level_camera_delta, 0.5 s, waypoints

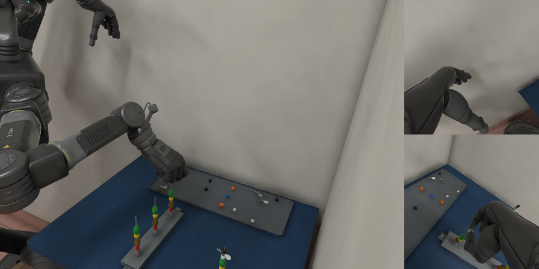R -55 541 767, 6 98 16, 94 0 -35, 1, tips 18 34 106, 19 56 109, 6 45 67, -10 41 59, -22 40 53. L -302 224 1084, -5 99 9, -44 6 -90, 96, tips 15 12 123, 21 -106 124, 4 -106 125, -13 -107 122, -28 -104 102. Base. Camera 693, 3 45 89, 100 -6 0

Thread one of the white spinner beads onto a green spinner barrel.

R502507499498500499499t500504498i500497498m500500500r500500500l501500501 L500500500500500500500 B500500500
